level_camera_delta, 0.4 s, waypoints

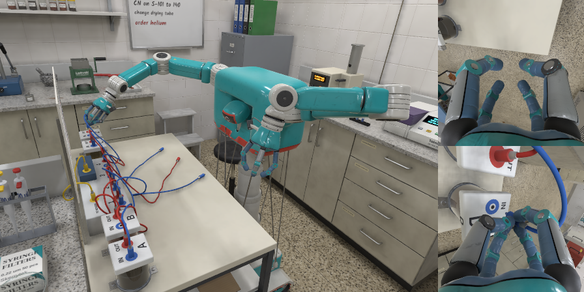R -564 491 1192, -51 72 -46, -85 -50 16, 3, tips 0 -2 120, 14 0 121, 0 14 121, -6 0 122. L 118 405 682, -26 95 -16, 25 22 94, 34, tips 0 24 123, 23 0 123, 0 -24 123, -23 0 123. Base. Camera 649, 2 44 90, 100 -4 0

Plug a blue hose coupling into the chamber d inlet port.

R497504499500500500497t500521482i468501474m499467472r535500465 L501500500500500500501t500500500i500500500m500500500r500500500 B500500500
